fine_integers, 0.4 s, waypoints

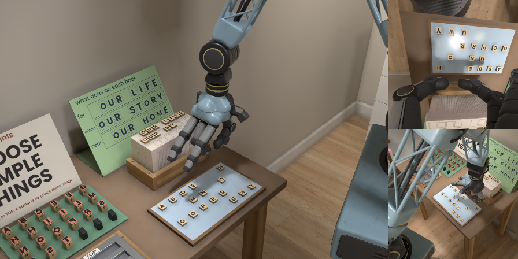R 558 -85 890, 3 9 -100, 29 95 9, 18, tips 0 -21 158, 30 125 157, 0 20 160, -30 124 157. Camera 131 787 1608, 40 -73 -56, -88 -47 -2
55764,-8501,88974,4525,30929,1473,1756,0,-2115,15824,3034,12460,15693,0,1971,16040,-3034,12440,15711

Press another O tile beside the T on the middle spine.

52536,-7632,82368,4555,30961,1068,1801,0,-2059,15752,3034,12467,15686,0,1977,16032,-3034,12408,15744
